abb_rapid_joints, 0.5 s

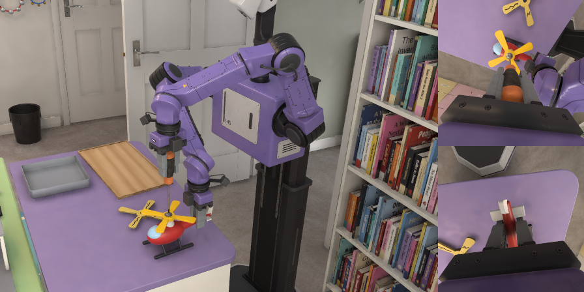R joints 111 -15 57 83 -42 -67 105, 387 137 52, -1 0 -100, 6 100 0, 23. L joints 156 7 24 99 4 -74 144, 487 127 262, 0 0 -100, -100 -9 1, 30. Torso joints 751. Base. Camera 1111 1177 939, -55 -71 -44, -81 59 4
T_ROB_R: MoveAbsJ [111.2,-15.2,57.0,83.4,-41.5,-67.3,105.0], vmax, fine, tool0;
T_ROB_R: g_MoveTo 22.9;
T_ROB_L: MoveAbsJ [156.2,6.6,24.4,98.9,3.8,-73.8,143.9], vmax, fine, tool0;
T_ROB_L: g_MoveTo 29.9;
Set_torso [750.6];
Set_base [0.0,0.0,0.0];

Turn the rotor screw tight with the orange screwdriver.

T_ROB_R: MoveAbsJ [111.1,-15.3,56.9,83.3,-41.6,-67.3,105.0], vmax, fine, tool0;
T_ROB_R: g_MoveTo 0.0;
T_ROB_L: MoveAbsJ [153.6,11.8,28.5,100.0,-3.6,-74.3,126.9], vmax, fine, tool0;
T_ROB_L: g_MoveTo 20.4;
